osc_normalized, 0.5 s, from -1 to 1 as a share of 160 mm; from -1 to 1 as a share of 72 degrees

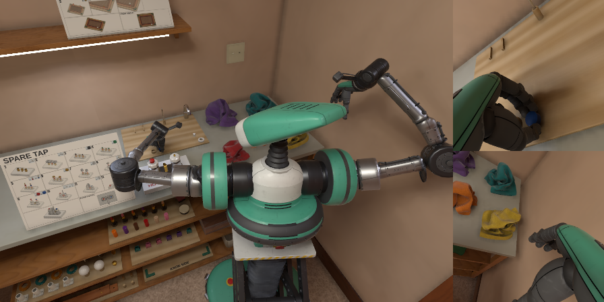R 301 -282 387, 0 0 -100, 100 0 0, 96, tips 15 -12 123, 21 106 124, 4 106 125, -13 107 122, -28 104 102. L 521 487 24, -1 0 -100, -86 -51 1, 15, tips 15 -32 124, 23 -62 125, 6 -62 125, -10 -40 63, -21 -40 57. Base. Camera -545 193 920, 75 -4 -66, -5 -100 0

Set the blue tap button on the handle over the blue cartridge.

[0.000, 0.000, 0.000, 0.000, 0.000, 0.000, -1.00, 0.000, 0.000, 0.000, 0.000, 0.000, 0.000, 0.000, 0.000, 0.000, 0.000, 0.000, 0.000, 0.000, 0.000, 0.000, -0.098, -0.060, 0.190, 0.001, -0.001, -0.070, 0.99, -0.003, 0.006, -0.002, -0.001, 0.006, -0.004, 0.000, 0.000, 0.000, 0.001, -0.003, -0.020, -0.003, 0.000, -0.013, 0.000, 0.000, 0.000]
